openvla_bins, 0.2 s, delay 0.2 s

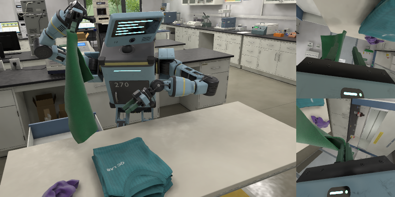R -351 -309 1082, 8 74 -67, 44 -63 -64, 3. L -116 58 1241, -79 61 -11, 38 34 -86, 44. Base. Camera 1516, -3 -93 -37

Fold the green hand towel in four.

130 128 130 129 153 118 4 128 128 128 128 128 128 103 128 128 128
